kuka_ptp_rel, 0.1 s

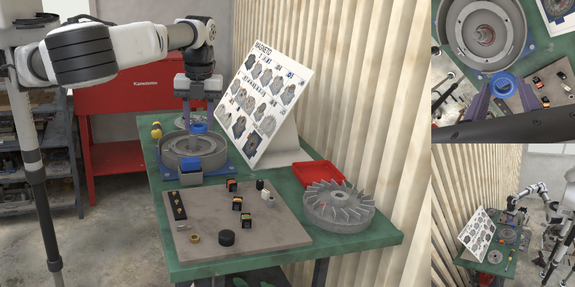R joints 60 104 -84 129 -75 86 -17, 603 37 135, 0 -1 -100, 100 -7 0, 43. Torso joints 663. Base. Camera 636 -888 519, 1 90 -43, 100 0 2

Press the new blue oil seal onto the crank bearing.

PTP_REL {A1 -3.17, A2 0.40, A3 0.13, A4 -0.13, A5 0.41, A6 -0.12, A7 3.05}
GRIP(33.1)
